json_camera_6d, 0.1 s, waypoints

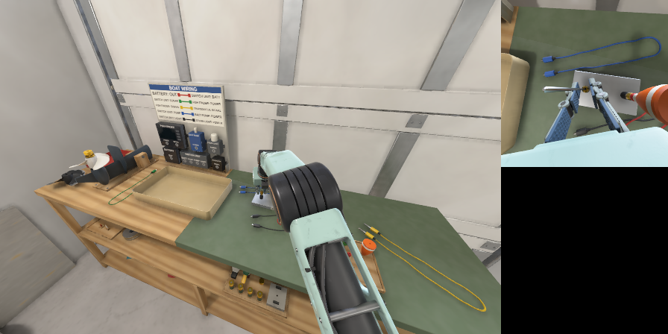R 57 119 843, -2 53 85, 100 -4 5, 25. Camera 616, 0 -85 -53
{"arm": {"position": [0.057, 0.119, 0.843], "rotation": [-0.065, -0.845, 0.530, 0.998, -0.045, 0.051], "gripper": 0.025}}

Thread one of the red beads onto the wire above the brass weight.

{"arm": {"position": [0.057, 0.126, 0.812], "rotation": [-0.070, -0.849, 0.523, 0.997, -0.043, 0.064], "gripper": 0.025}}
